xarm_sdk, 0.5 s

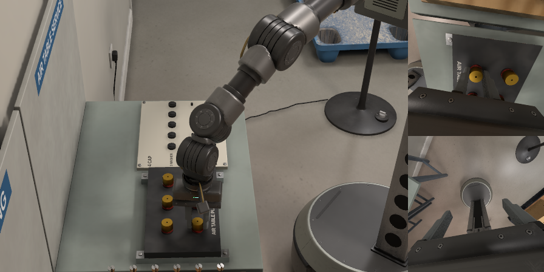R 309 -65 1236, 0 0 -100, 0 -100 0, 110. L 138 885 916, 0 0 -100, 84 54 0, 28. Camera -546 1775 2088, 47 -62 -63, -80 -60 1
right.set_servo_cartesian([309.4, -64.8, 1236.4, 180.0, 0.0, -0.1])
right.set_gripper_position(850)
left.set_servo_cartesian([137.5, 885.1, 915.9, -180.0, 0.0, 122.4])
left.set_gripper_position(213)

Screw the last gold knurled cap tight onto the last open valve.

right.set_servo_cartesian([309.9, -65.5, 1236.2, 180.0, 0.0, -0.2])
left.set_servo_cartesian([138.6, 884.6, 916.6, -179.9, -0.1, 145.6])
left.set_gripper_position(329)
